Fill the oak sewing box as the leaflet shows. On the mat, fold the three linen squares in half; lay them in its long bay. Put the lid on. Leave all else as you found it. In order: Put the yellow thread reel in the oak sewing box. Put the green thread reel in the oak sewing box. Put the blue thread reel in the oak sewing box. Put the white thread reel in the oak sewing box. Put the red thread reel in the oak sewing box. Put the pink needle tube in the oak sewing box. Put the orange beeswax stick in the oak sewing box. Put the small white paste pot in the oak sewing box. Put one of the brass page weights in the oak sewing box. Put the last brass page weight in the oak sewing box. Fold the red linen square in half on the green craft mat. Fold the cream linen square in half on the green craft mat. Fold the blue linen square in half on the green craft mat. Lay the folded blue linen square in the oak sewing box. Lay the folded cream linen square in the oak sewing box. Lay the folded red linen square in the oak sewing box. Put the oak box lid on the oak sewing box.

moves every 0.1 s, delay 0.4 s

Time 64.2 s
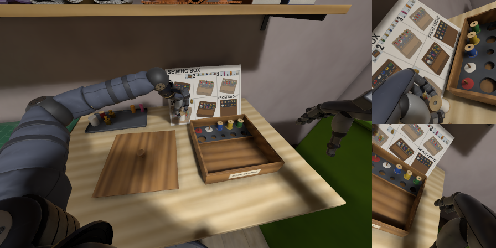C542 R590569316500600500500500600096t515488623i521606624m504606625r487607622l472604602e619506218 L497594374500600500438500422014t515473624i515435625m507455562r490458556l478458551e405557326 E520542

L539502502500509500500
L530507502501506500500
L520515501501504499500
L509518501
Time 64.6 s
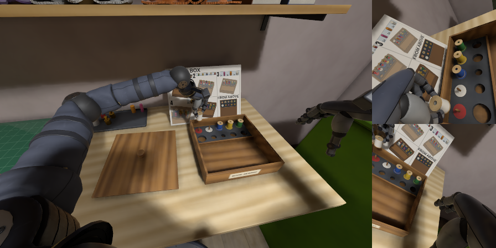C542 R590569316500600500500500600096t515488623i521606624m504606625r487607622l472604602e619506218 L518595375500600500426500432014t515473624i515435625m507455562r490458556l478458551e422558333 E520542

L503518501
L500514500500500500500
L500511499
L500506500
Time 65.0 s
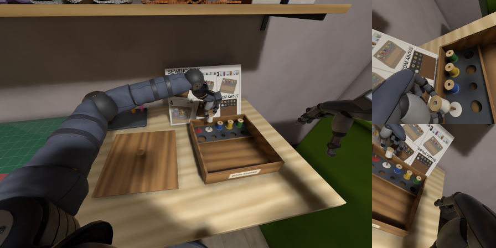C542 R590569316500600500500500600096t515488623i521606624m504606625r487607622l472604602e619506218 L529599376500600500421500439014t515473624i515435625m507455562r490458556l478458551e433559336 E520542

hold
hold
hold
L500501500
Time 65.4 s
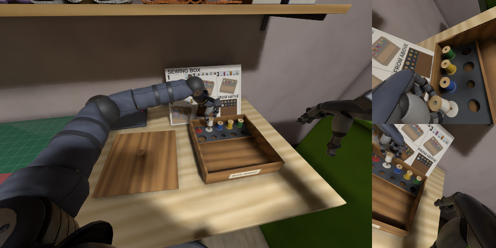C542 R590569316500600500500500600096t515488623i521606624m504606625r487607622l472604602e619506218 L530604376500600500421500439014t515473624i515435625m507455562r490458556l478458551e434562336 E520542

L500502500t502489498i501510498r499499499
L499502500
L499502500
L500503500
L500505500
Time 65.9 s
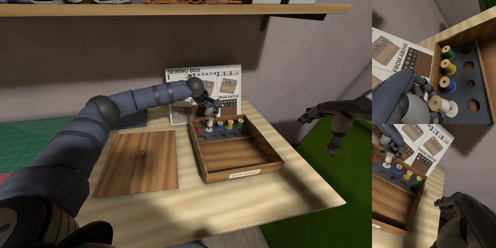C542 R590569316500600500500500600096t515488623i521606624m504606625r487607622l472604602e619506218 L530605376500600500421500439014t515473624i515435625m507455562r490458556l478458551e434562336 E520542

L500506500
L500506500
L500506500
L500506500
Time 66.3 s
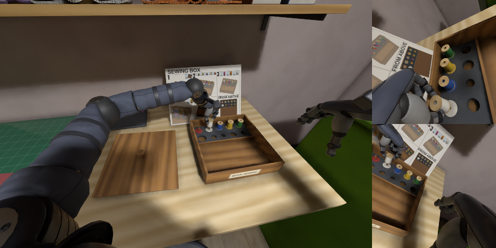C542 R590569316500600500500500600096t515488623i521606624m504606625r487607622l472604602e619506218 L530606376500600500421500439014t516473624i515434626m507455562r490457556l478458551e434563336 E520542

L500506500
L500506500
L500506500
L500505500
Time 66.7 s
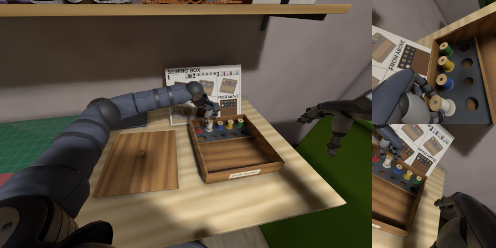C542 R590569316500600500500500600096t515488623i521606624m504606625r487607622l472604602e619506218 L530609376500600500421500439014t516473624i515434626m507455562r490457556l478458551e434564336 E520542

L500503500
L500502500
hold
hold
